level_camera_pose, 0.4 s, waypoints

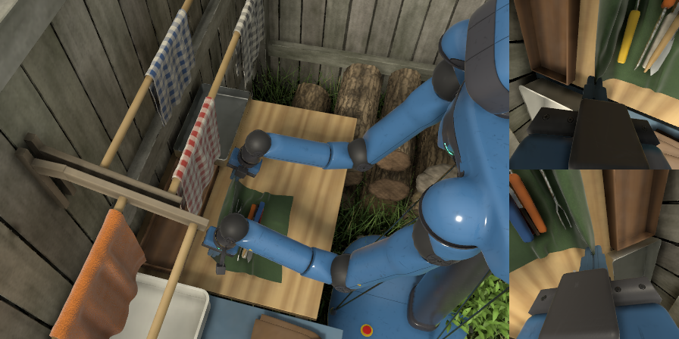R -124 1322 808, -36 93 10, -89 -38 26, 5. L -186 1327 550, -36 93 11, 89 38 -25, 3. Base. Camera 1423, -4 85 53, 100 5 0
R469831452464593510411462526005 L454832388464593511589538475003 B500500500

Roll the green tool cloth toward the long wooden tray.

R470830452462592510412461526004 L455831387463592511589539475003
